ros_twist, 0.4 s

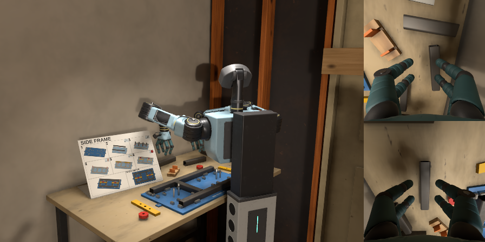R 543 -24 945, 0 0 -100, -96 -26 0, 42, tips 18 -29 131, 19 29 131, -19 29 131, -19 -29 131. L 536 217 951, -1 0 -100, 91 41 -1, 42, tips 18 29 131, 19 -29 131, -19 -29 131, -19 30 131. Base. Camera -1319 858 1531, 91 -37 -19, -38 -93 1

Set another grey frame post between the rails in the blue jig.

right_twist: {linear: {x: 0.000, y: -0.001, z: 0.002}, angular: {x: 0.00, y: 0.01, z: -0.02}}
right_gripper: {position: 0.042}
right_thumb: {thumb_x: 0.000, thumb_y: 0.000, thumb_z: 0.000}
right_index: {index_x: 0.000, index_y: 0.000, index_z: 0.000}
right_middle: {middle_x: 0.000, middle_y: 0.000, middle_z: 0.000}
right_ring: {ring_x: 0.000, ring_y: 0.000, ring_z: 0.000}
left_twist: {linear: {x: 0.057, y: 0.005, z: -0.008}, angular: {x: -0.01, y: 0.01, z: 0.19}}
left_gripper: {position: 0.042}
left_thumb: {thumb_x: 0.000, thumb_y: 0.000, thumb_z: 0.000}
left_index: {index_x: 0.000, index_y: 0.000, index_z: 0.000}
left_middle: {middle_x: 0.000, middle_y: 0.000, middle_z: 0.000}
left_ring: {ring_x: 0.000, ring_y: 0.000, ring_z: 0.000}
cmd_vel: {linear: {x: 0.000, y: 0.000}, angular: {z: 0.000}}
